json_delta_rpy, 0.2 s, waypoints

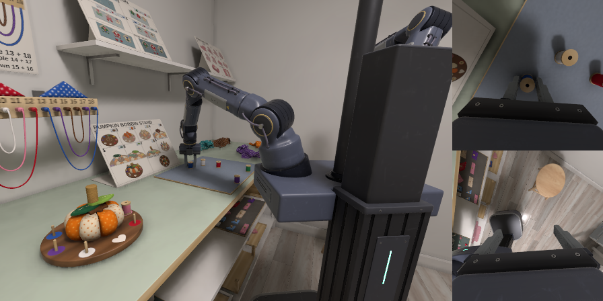R 408 -367 372, 0 0 -100, 0 -100 0, 110. L 545 485 30, 18 -1 -98, -4 -100 0, 35. Base. Camera -573 421 378, 97 -12 -23, -11 -99 3

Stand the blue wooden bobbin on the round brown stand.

{"right": {"position": {"x": 0.2, "y": -0.4, "z": -0.1}, "rotation": {"roll": 0.0, "pitch": -0.1, "yaw": 0.0}}, "left": {"position": {"x": 0.2, "y": 0.6, "z": -0.2}, "rotation": {"roll": -0.1, "pitch": 0.0, "yaw": 0.0}, "grip": 0.40}, "base": {"forward": -0.1, "left": 0.2, "turn_left": -0.1}}
